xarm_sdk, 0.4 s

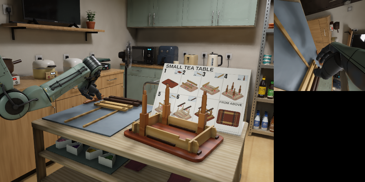R 656 -93 89, 68 -13 -73, 17 98 -1, 34, tips 19 30 148, 31 82 150, 8 83 150, -13 49 80. Base. Camera -320 -729 381, 90 37 -22, 38 -92 2
arm.set_servo_cartesian([656.2, -92.5, 88.9, -179.1, 43.5, 170.7])
arm.set_gripper_position(248)
arm.move_thumb(19.3, 29.9, 148.4)
arm.move_index(31.0, 82.2, 149.8)
arm.move_middle(8.3, 82.9, 150.1)
arm.move_ring(-13.3, 48.7, 79.6)
base.move(0.0, 0.0, 0.0)

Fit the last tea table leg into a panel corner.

arm.set_servo_cartesian([737.3, -29.7, 84.9, -179.9, 38.4, 171.8])
arm.set_gripper_position(247)
arm.move_thumb(19.2, 30.6, 148.4)
arm.move_index(31.1, 82.2, 149.8)
arm.move_middle(8.3, 82.5, 149.6)
arm.move_ring(-13.3, 48.9, 79.0)
base.move(0.1, 0.0, 0.0)
